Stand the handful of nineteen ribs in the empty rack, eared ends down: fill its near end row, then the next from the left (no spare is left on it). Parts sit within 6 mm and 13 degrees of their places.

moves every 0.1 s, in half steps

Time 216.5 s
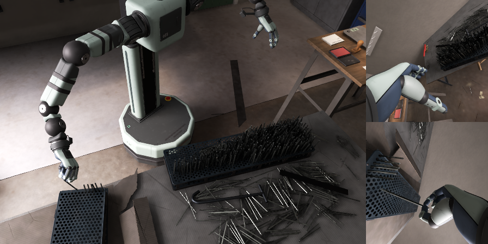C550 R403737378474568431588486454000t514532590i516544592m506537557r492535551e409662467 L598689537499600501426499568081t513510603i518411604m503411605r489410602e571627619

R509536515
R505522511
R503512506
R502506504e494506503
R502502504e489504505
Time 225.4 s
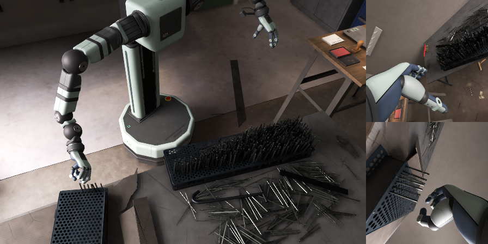C550 R407752386468553421589489456008t514525590i515554592m506536562r492534555e406671468 L598689537499600500426499568081t513510603i518411604m503411605r489410602e571626619

R503482508t500497500i499504500
R509466515t500493500i499507500
R524450526504504496500t499490500i498510499
R542448538509506493500t499489501i499511499e545422494
R566460545513510487500t499490502i499511502
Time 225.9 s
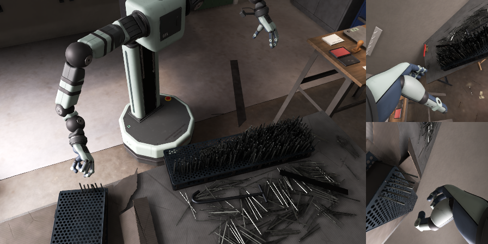C550 R412743391468556424588488454022t513515591i513563591m506536562r492534555e413659466 L598689537499600501426499568081t513510603i518411604m503411605r489410602e571627619

R583482550518514482500t499488506i499511506
R593494551522514480500i500507506
R595498552522514480500t500494504i500505504
R595498552522514480500t500497502i500502502e533454509
R595496552522516478500e525460512
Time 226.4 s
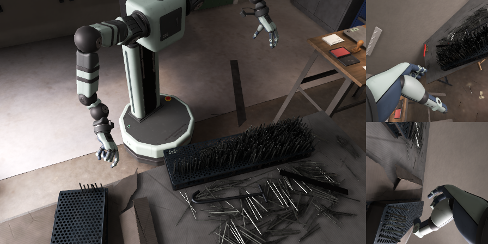C550 R435742404470574439578483440040t513504597i513575598m506536562r492534555e424645467 L598689537499600501426499568081t513510603i518411604m503411605r489410602e571627619

R596496550522516478500e525464510
R594496549522514480500e529470509
R593496551522514480500e531474507
R593498551522514480500e534482503
R592496549522514480500e540486500
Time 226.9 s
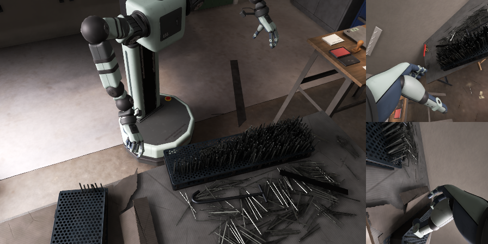C550 R461742417479589459566481427040t513503597i513576598m506536562r492534555e431637469 L598689537499600501426499568081t513510603i518411604m503411605r489410602e571627619

R592498549522514480500e548490499
R592498549522516480500e555494497
R592498549522516480500
R592498549522516480500
R590500549520516480500
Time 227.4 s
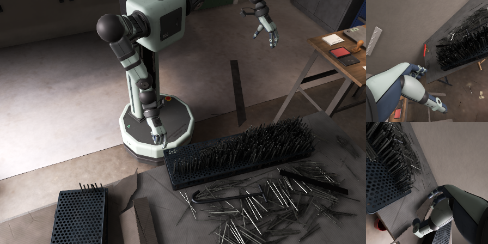C550 R486742430492597479552486416040t513503597i513576598m506536562r492534555e445635469 L599689537499600500426499568081t513510603i518411604m503411605r489410602e571627619

R590500549520516480500
R590502549522516480500
R590514547522516478500
R586530543522516478500
R575552535522514478500
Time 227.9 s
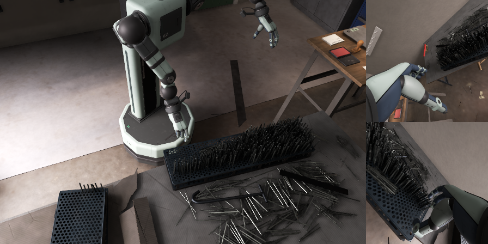C550 R510746442509600498537494407040t513503597i513576598m506536562r492534555e462638470 L599689537499600500426499568081t513510603i518411604m503411605r489410602e571627619

R564570528520514480500
R544576520516512483500
R529568513511508487500
R515546508507504491500
R506526505505502494500
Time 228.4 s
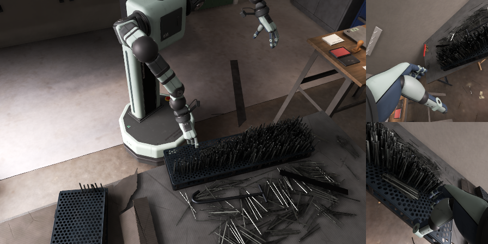C550 R522763447523597509529503404040t513503597i513576598m506536562r492534555e471654465 L599689537499600500426499568081t513510603i518411604m503411605r489410602e571627619

R502512502502502496500
R502508502
hold
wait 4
R498500500
R502500502
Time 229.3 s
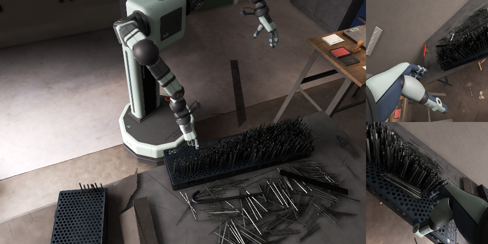C550 R523765448524596510528503404040t513503597i513576598m506536562r492534555e472656465 L599689537499600500426499568081t513510603i518411604m503411605r489410602e571627619

R513504507500494500500
R529508515500488500500
R544514520500482500500
R550516523500480500500
R544516520500482500500
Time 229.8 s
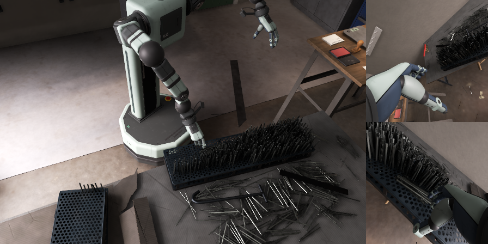C550 R531768451523597513539503408040t513503597i513576598m506536562r492534555e478659467 L599689537499600500426499568081t513510603i518411604m503411605r489410602e571627619

R531514515500486500500
R515512510
R504510502
hold
R498502500
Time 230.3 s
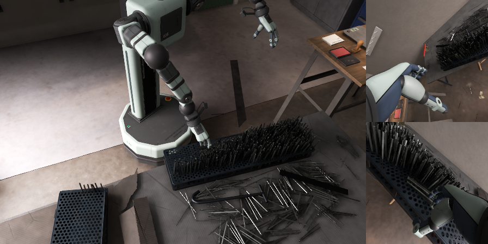C550 R536771453521597515544504410040t513503597i513576598m506536562r492534555e481662468 L599689537499600500426499568081t513510603i518411604m503411605r489410602e571627619

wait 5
R498500500
hold
R496500500
hold
R498498500
hold
R500502502e496510496
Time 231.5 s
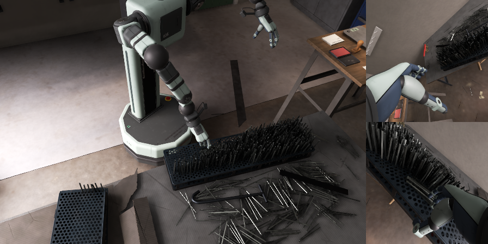C550 R535772453522597515544504410040t513503597i513576598m506536562r492534555e481662467 L599689537499600500426499568081t513510603i518411604m503411605r489410602e571627619

R500506502e498514496
R496508502e500510498
R492506499
R490506499
R486506497
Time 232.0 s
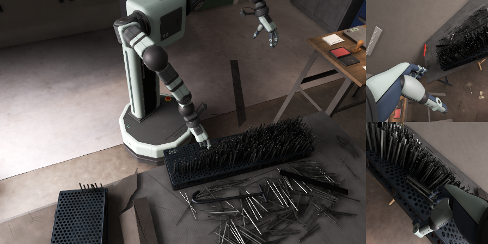C550 R535772453522597514544503410040t513503597i513575598m506536562r492534555e480663467 L599689537499600500426499568081t513510603i518411604m503411605r489410602e571627619

R480506494i499501500
R475506491
R473504491
R473504491i499501501
R473504491
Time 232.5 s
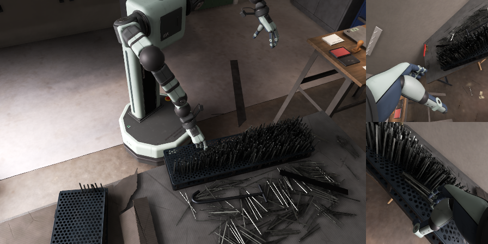C550 R531772451522597514544503410040t513503597i513576598m506536562r492534555e476663465 L599689537499600500426499568081t513510603i518411604m503411605r489410602e571627619

R473504491502502500500
R475502491
R478500494i499499500
R484490496
R486486495i500499500
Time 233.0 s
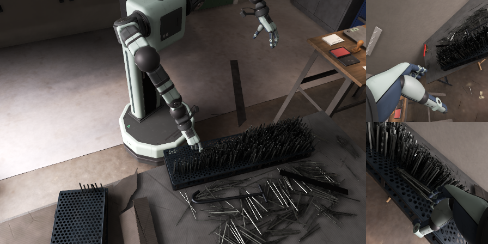C550 R525772449522596514544503410041t513503597i512576599m506536562r492534555e472661464 L599689537499600500426499568081t513510603i518411604m503411605r489410602e571627619

R483488486
R478496480
R480502482
R483502486
R491500491
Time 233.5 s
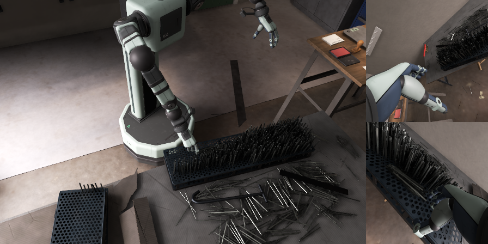C550 R521771445522596515544504410040t513503597i512576599m506536562r492534555e468660462 L599689537499600500426499568081t513510603i518411604m503411605r489410602e571627619

R493498493
hold
hold
hold
hold
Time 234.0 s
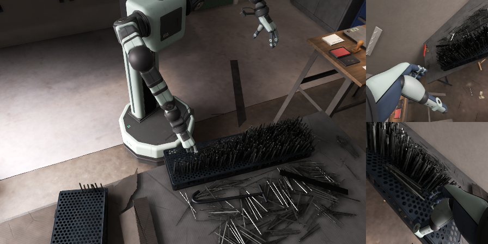C550 R520771444522596514544503410040t513503597i512576599m506536562r492534555e468660462 L599689537499600500426499568081t513510603i518411604m503411605r489410602e571627619

hold
R504498502500508500500
R507494507500514500500
R511492511500518500500
R513492511500520500500
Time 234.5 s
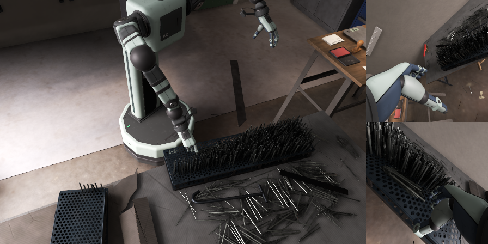C550 R522770444523596513536504407040t513503597i512576599m506536562r492534555e470660463 L599689537499600500426499568081t513510603i518411604m503411605r489410602e571627619

R509500509498516500500
R503508506500510500500
R500512502
R500514500
R500514502
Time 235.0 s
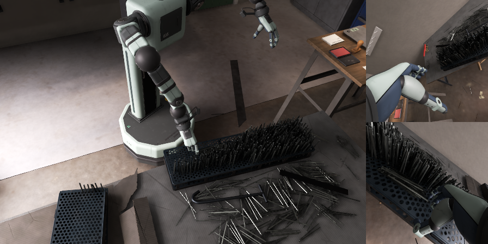C550 R523773445524596511528504404040t513503597i512576599m506536562r492534555e473662464 L599689537499600500426499568081t513510603i518411604m503411605r489410602e571627619

R499512506498502500500
R497506512498506500500
R494502518500510500500
R492500521500512500500
R491500525500514502500i500496500
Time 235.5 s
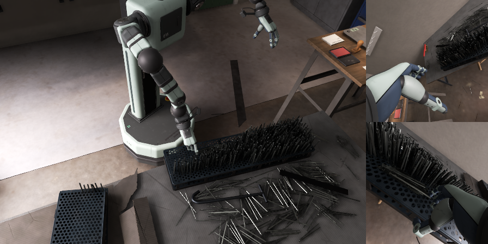C550 R523774448525596509522503403043t513503597i513582599m506536562r492534555e476664464 L599689537499600500426499568081t513510603i518411604m503411605r489410602e571627619

R492496523500512502500i499492500
R492492519502510502500t500502498i499491501
R495486508t500505494
R494484499500502498500t500508493i500501501
R493488493500502496500t501510495
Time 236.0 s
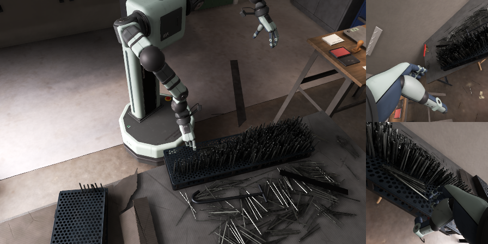C550 R522772451525596507515503401036t513508593i513576599m506536562r492534555e477663465 L599689537499600500426499568081t513510603i518411604m503411605r489410602e571627619

R491492489499504494500t501511498
R491496489499504492500t501512499
R491500489499504492500t501510500
R491504489499504492500t501508500
R491504487499504492500
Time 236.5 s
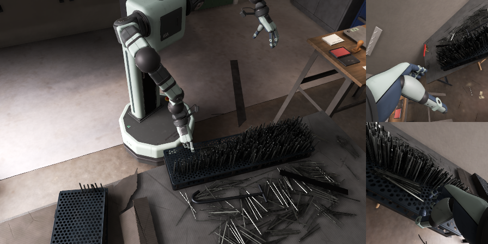C550 R520772448532595505512502401021t514522591i513577600m506536562r492534555e473663463 L599689537499600500426499568081t513510603i518411604m503411605r489410602e571627619

R491502487501504490500
R493502489499504490500
R493502489499504492500
R493504489499504492500
R493502491499504492500t500501500
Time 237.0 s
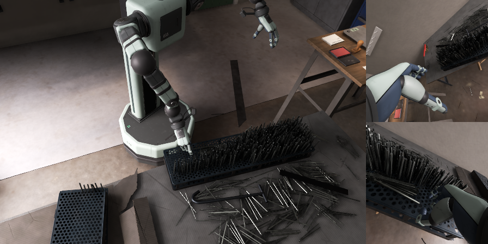C550 R519773445539592504509500400019t515525591i513577600m506536562r492534555e469665462 L599689537499600500426499568081t513510603i518411604m503411605r489410602e571627619

R493502493501502494500
R496500496500500496500
hold
Rt499495500i500497500
Rt500498498i501488499m500500498r500500499
